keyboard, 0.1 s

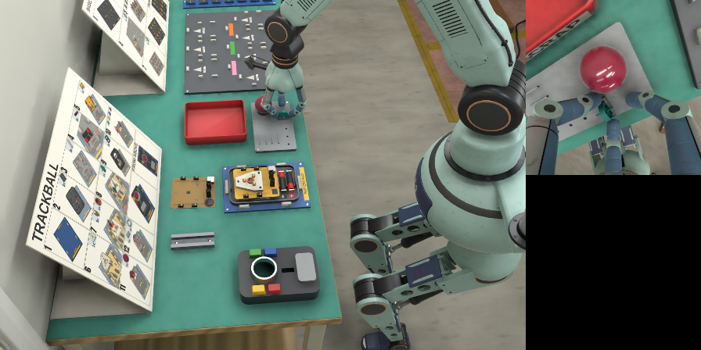R 56 942 982, 1 100 0, 82 0 57, 33, tips 0 -25 147, 21 13 147, -21 12 147. Base. Camera 972, 0 78 63, 100 -1 0

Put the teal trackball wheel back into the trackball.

> x10 thumb 0 3 0 index -3 -2 0 middle 3 -2 0
